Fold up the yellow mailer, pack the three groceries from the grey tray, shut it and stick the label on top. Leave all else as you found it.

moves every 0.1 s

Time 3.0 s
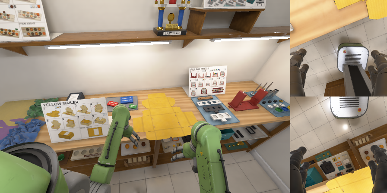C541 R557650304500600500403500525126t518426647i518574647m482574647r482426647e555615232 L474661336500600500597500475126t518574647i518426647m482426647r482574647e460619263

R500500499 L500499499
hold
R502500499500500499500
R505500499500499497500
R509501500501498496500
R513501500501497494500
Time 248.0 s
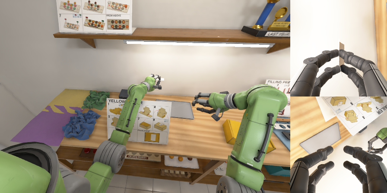C541 R572600354462571560423440522020t519482647i518518646m482518647r482482647e569601260 L523603417551521583498597476000t519506646i518495646m482499643r482510647e470611293

B507431500
Lt499488494m501512493r501489496 B507431500
B507432500
B507432500
B506433500
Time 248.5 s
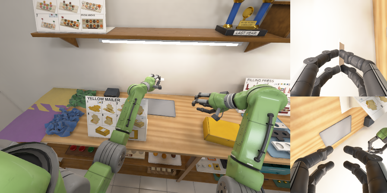C541 R571600354462571560423440522020t519482647i518518646m482518647r482482647e569601261 L523603417551521583498597476000t518506646i518495646m482499643r482511647e470611293

B506434500
B507435500
B507438500
B506441500
B506443500
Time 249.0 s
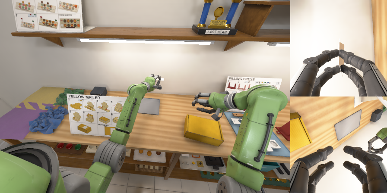C541 R571600354462571560423440522020t519482647i518518646m482518647r482482647e568601261 L523603417551522583497597476000t518506646i518495646m482499643r482511647e469611293

B505446500
B505449500
B505453500
B505457500
B504461500
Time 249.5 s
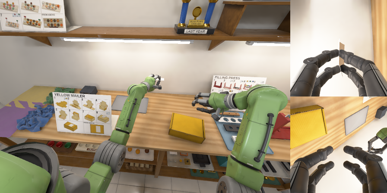C541 R571600354462570560423440522020t519482647i518518646m482518647r482482647e568601261 L523603417551521583497597477000t518506646i518495646m482499643r482511647e469611293

B503466500
L497499499 B503470500
B503474500
B502479500
B501485499
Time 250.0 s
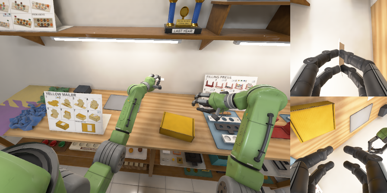C541 R571600354462571560423440522020t519482647i518518646m482518647r482482647e568601261 L522603417551521583498597476000t518506646i518495646m482499643r482511647e469611293

B501490499
B501495500
Li500519490m500513492
hold
hold
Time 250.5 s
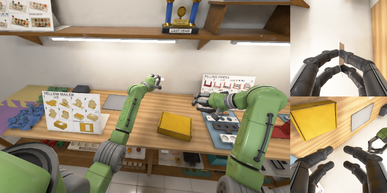C541 R571600354462571560423440522020t519482647i518518646m482518647r482482647e569601261 L522603417551521583498597476000t518506646i518495646m482499643r482511647e470611293

hold
hold
R509515503496499500500e506507510 L512512481499501501500e500499501
R516531507493498500500e507505511 L523526463498503501500e501513473
R520538509491498501500e513509517 L527533456498503501500t500487493i500520489m500514492r500488495e500511481
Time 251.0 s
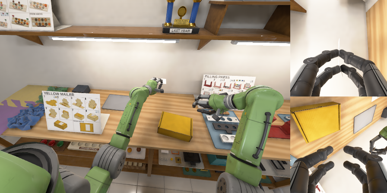C541 R575606356461574555423441524020t519482647i518518646m482518647r482482647e571602263 L528608409553523582496597475000t518506646i518495646m482499643r482511647e470613287

R520537508491498501500e513507517 L527532456498503501500t500485492i500522487m500516490r500486494
R520537508491498500500e507502510 L528532455498503500500t500483491i500524486m500518489r500483493e498515471
R519537508491498500500e512500515 L528531456498503500500i500525485m500519488r500482492e499510484
R519538508491498500500e508502511 L527532456498504501500e496511476
R519537509491498500500e514501519 L526531456498504501500t500485492i500522488m500516491r500486495e497506487
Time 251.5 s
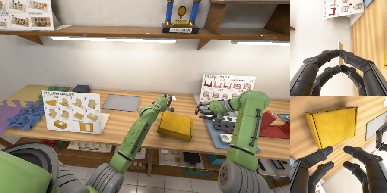C541 R585626361458581540422445530020t519482647i518518646m482518647r482482647e577603272 L543625387557528578493595471000t518506646i518495646m482499643r482510647e468619272

R519538509491498500500 L527532456498503501500t500484491i500524486m500517489r500484493
R520537509491498500500 L527531457498503500500t500483490i500525485m500518488r500483492
R520537508492499500500 L527532457498504500500t500485492i500522488m500515491r500486495
R518534508492499500500 L525530460498504500500t500488494i500519490m500512493r500489496
R510522504 L515518474
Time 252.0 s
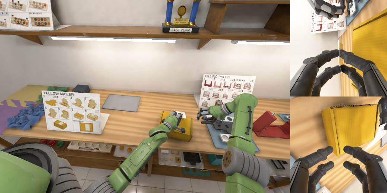C541 R596646365455586524422449536020t519482647i518518646m482518647r482482647e585601284 L557642364561531573490594468000t518506646i518495646m482499643r482511647e465623263

R503507501 L505505490
L499500497500501500500
hold
hold
hold
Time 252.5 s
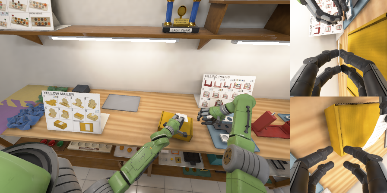C541 R597648366455586523422450536020t519482647i518518646m482518647r482482647e586602285 L559643362562532572490594468000t518506646i518495646m482499643r482511647e465623262

L500499500
R499499500
R498499500
hold
R499499499
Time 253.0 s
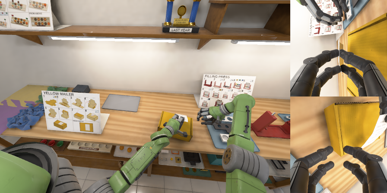C541 R596648366455586523422450536020t519482647i518518646m482518647r482482647e586602285 L559643362562532572490594467000t518506646i518495646m482499643r482511647e465623262

hold
hold
R481499507501501502500 L498506499495500502500
R463498514501503505500 L497513499490500503500
R456498517502503506500 L497515499488500503500
R457498517502503506500 L497515498488501504500
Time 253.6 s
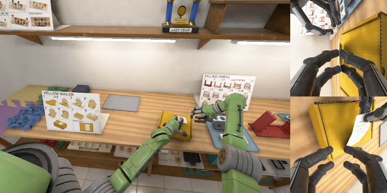C541 R584648371451583526426445538020t519482647i518518646m482518647r482482647e581603286 L558648361560542568487589457000t518506646i518495646m482499643r482511647e466621263

R460500516502503505500 L497515498488501504500t500486493i500520489m500513492r500488495
R464502513502503505500 L498513498489500504500
R472506509 L498508499493500503500t500487493i500519490m500512493r500489495
R481509506501501502500 L499502499
R490507502 Lr500489496
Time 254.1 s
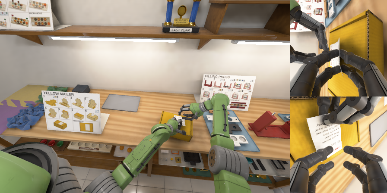C541 R568650378447579530431439540020t519482647i518518646m482518647r482482647e575606287 L558654361558555560482581444000t519506646i518495646m482499643r482511647e468619266

hold
R499499499
hold
hold
hold
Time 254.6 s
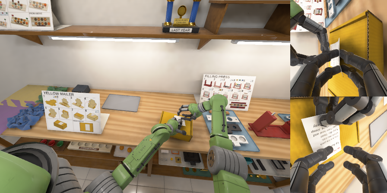C541 R567651378447579530432439539020t519482647i518518646m482518647r482482647e574607287 L558654361558555560482581444000t519506646i518495646m482499643r482511647e469619266

L499500500
L499500501
hold
hold
hold
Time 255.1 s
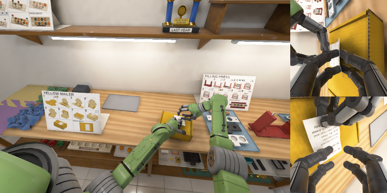C541 R567651378447579530432439539020t519482647i518518646m482518647r482482647e574607286 L558655361558555560482581444000t519506646i518495646m482499643r482511647e469619266

Lt500506499i500496500m500493502r500504500
hold
Lt500506499i500496500
Lt500506498i500496499m500493501r500504499
Lt500506498i500495500m500493501r500504499
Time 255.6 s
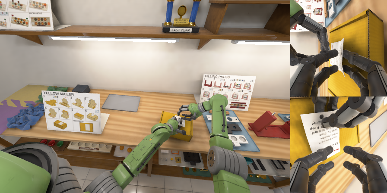C541 R567651378447579530432439539020t519482647i518518646m482518647r482482647e574607286 L558655361558555560482581444007t519514644i518491645m482491645r482515646e469619266

Lt500507499i500494501m500493502r500504499
Lt500511501i500492502m500492502r500506500
hold
hold
hold
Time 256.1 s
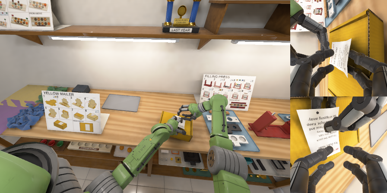C541 R567651378447579530432439539020t519482647i518518646m482518647r482482647e574607286 L558655361558555560482581444026t519525644i518483647m482483647r482521646e469619266

Lt500510503i500493500m500498500r500499501
Lt500512503i500493501r500496501
R499499498 L499500499500499500500t500513503i500493501
R497502496 L499500498500496500500t500510502i500493501r500495501
R495505493 L499499497500493500500t501506501i500493500r500495500
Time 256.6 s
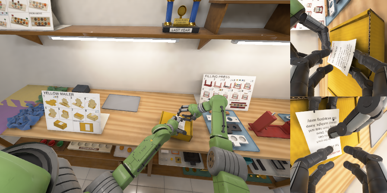C541 R566652377447579530432439540020t519482647i518518646m482518647r482482647e574607286 L558654361556555562484581443047t518537648i518474648m482481647r482520648e469619266

R494507492 L499500497500493500500t501500500i500493500r500495499
R495506493 L499500498500494500500t502495498i500494499r500499498
R497503496 Lt501492498i500496500r500504499
Lt500492497r500504499
R499500499 Lt499498499r500505499
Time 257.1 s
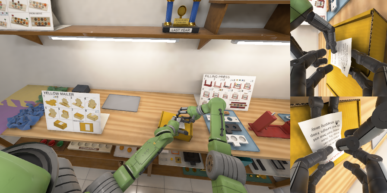C541 R565654375447579530432439539020t519482647i518518646m482518647r482482647e573610283 L557655361552555566488581442046t519529645i518467648m482481647r482520646e469619266

L499499499t499502501r500505500
Lr500505501
Lr500502502
Lr500498501
L499500498r500496501
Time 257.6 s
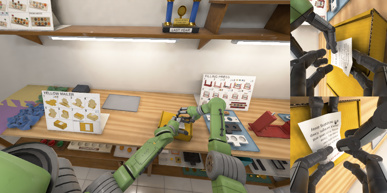C541 R565654375447579530432439539020t519482647i518518646m482518647r482482647e573610283 L557655361552555566488581442049t519532647i518467648m482481647r482523647e469619266

Lr500495501
Lr500495500
hold
Lr500499498
R499500499 Lr500503499
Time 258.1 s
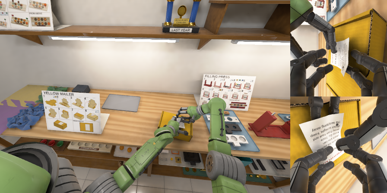C541 R565654375447579530432439539020t519482647i518518646m482518647r482482647e573610283 L557655361552555566488581442049t519532647i518467648m482481647r482517647e469620265

R497502500 Lr500504499
R495505501 Lr500505499
R496508500 Lr500505500
R498508499 Lr500505501
Lr500503501
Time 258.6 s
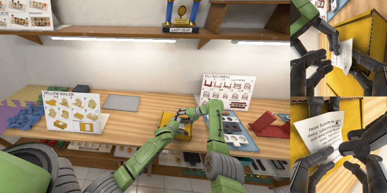C541 R564657376446579530432439539018t519484646i518518646m482518647r482483646e572611283 L557654361552555566488581442049t519532647i518467648m482481647r482523647e469620265

Lr500499501
Rt500498501 Lr500496501
Rr500498500
R499502499t500497501r500497500 Lr500494500
Rr500497501 Lr500494499
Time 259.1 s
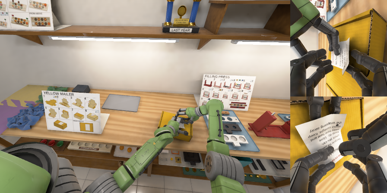C541 R564658376447579530432439539018t519484646i518518646m482518647r482484646e572611284 L557655361552555566488581442049t519532647i518467648m482481647r482520648e469620266

R499503499r500496501 Lr500496498
Rt499496501 Lr500500499
R499503499r500495502 Lr500504499
Rt499495502 Lr500504499
Rr500494502 Lr500504499
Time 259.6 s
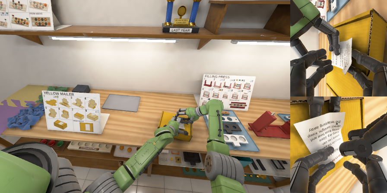C541 R564658376447579530432439539018t518484646i518518646m482518647r482484646e572611284 L557655361552555566488581442049t519532647i518467648m482481647r482523647e469620266

Rt500494502r500494502 Lr500501499
Rr500494502 Lr500499499
Rt500494502r500493502 Lr500497499
Lr500494499
Rt500493502r500493503 Lr500493499
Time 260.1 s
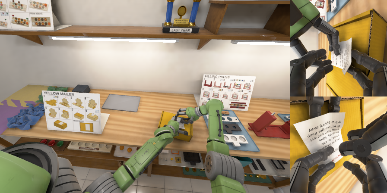C541 R564658376447579530432439539018t518483646i518518646m482518647r482484646e572611284 L557655361552555566488581442049t519532647i518467648m482481647r482521647e469620266

Rr500492503 Lr500494500
Rt500493502 Lr500495500
Rt500493502 Lr500497500
Lr500499500
Rt500493502r500492502 Lt500501500r500503500
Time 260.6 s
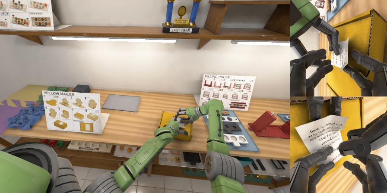C541 R564657376447579530432439539019t518482646i518518646m482518647r482483647e572611284 L557654361552555566488581442049t519532647i518467648m482481647r482517647e469620266

Lt500502500i500499499m500499500
Lm500498500
Rr500492502 Lr500502499
Rt500493502 L500498499t500501500
L500497498
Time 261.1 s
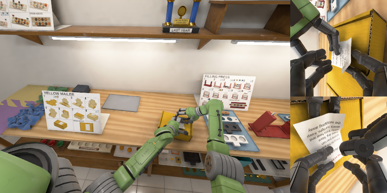C541 R564657376447579530432439539020t518482646i518518646m482518647r482483647e572611284 L557654361552555566488581442052t519534647i518466647m482479647r482521646e469619266

Rr500491502 L499497496
L498497495
L498497495
Rt500493502 L498497494
L497499492
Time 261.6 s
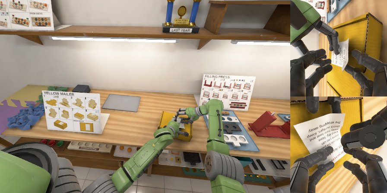C541 R564657376447579530432439539020t518482646i518518646m482518647r482482647e573611284 L556653358552555566488581442052t519534647i518466647m482479647r482521646e468619264

L497499491
L497500491
L497500491
L497500491
Rr500491502 L497500491
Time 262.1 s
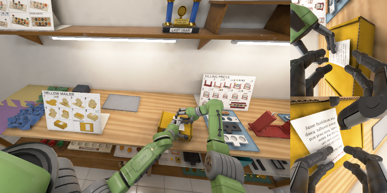C541 R564657376447579530432439539020t518482646i518518646m482518647r482482647e573611284 L555653353552555566488581442052t519534647i518466647m482479647r482521646e465619261

L497499491
L497499491
L498499494
hold
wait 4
L501500500
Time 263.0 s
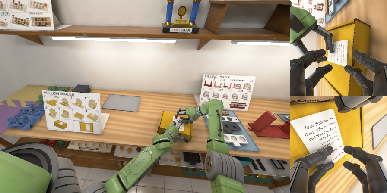C541 R564657376447579530432439539020t518482646i518518646m482518647r482482646e573611284 L554652350552555566488581442052t519534647i518466647m482479647r482521646e463619259

hold
Rr500490502
Rt501493502
hold
L498499500
R500505498r500491503 L491493502499501501500
Rt500493502 L481486506498502503500
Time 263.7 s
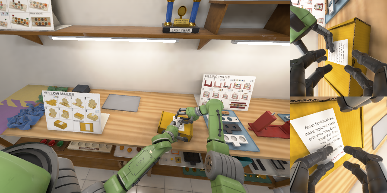C541 R564657376447579530432438539020t519482647i518518646m482518647r482482646e572611284 L553651351552555565487580442052t519534647i518466647m482479647r482521646e462618259

L470486516496504508500
R500504498499499499500 L464489524493507511500
R499498499496497492500t500494502 L461492527492509512500
R499493499492495484500 L460492528492510511500
R499494500491494480500t499496501 L459492529493511509500
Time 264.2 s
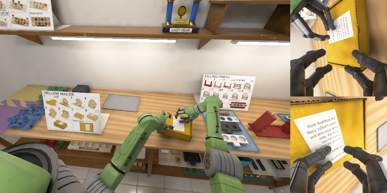C541 R564656376455586524424449539025t519477648i518518646m482518647r482476649e570608287 L533646362549571551466569437052t519534647i518466647m482479647r482521646e464613264

R499498501491493479500t499502499r500498500 L459492529493511507500
R498502500491493478500t500505498r500506498 L459493528494511506500
R498503500491493479500t500505499r500508498 L459493529494511505500
R499503500491493480500r500507498 L459493529494511504500
R499504500491493481500 L462493527495511503500
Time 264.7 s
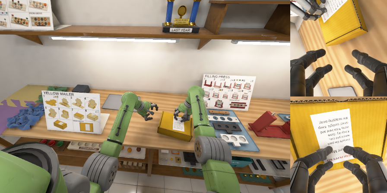C541 R565658376489599505407488533021t518481647i518518646m482518647r482480647e562600296 L512643377550580532446558439052t519534647i518466647m482479647r482521646e465607282

R499507499494496487500 L476496516497507502500
R500508499
R501507497 L500499498
hold
Rm500501501
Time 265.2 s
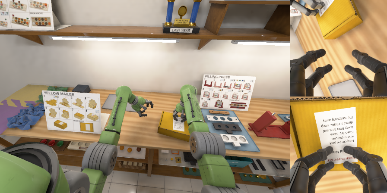C541 R565660376501600501405500530020t518482647i518518646m482517646r482483646e560599299 L506642381551582527442556441052t519534647i518466647m482479647r482521646e464605289

R500506497m500501501r500499501
R500501497t500500499m500501501
R499497496r500498501
R493497488
R488498481
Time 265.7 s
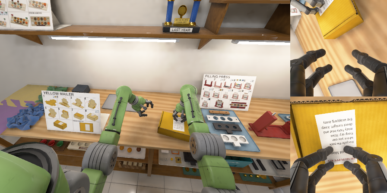C541 R564659374500600500405500530020t518482646i518518646m482518647r482482647e559600296 L506642381551582527442555441052t519534647i518466647m482479647r482521646e463605288

R491503484t500500501r500500499
R497507492
R500507498
hold
R501506498r500500501
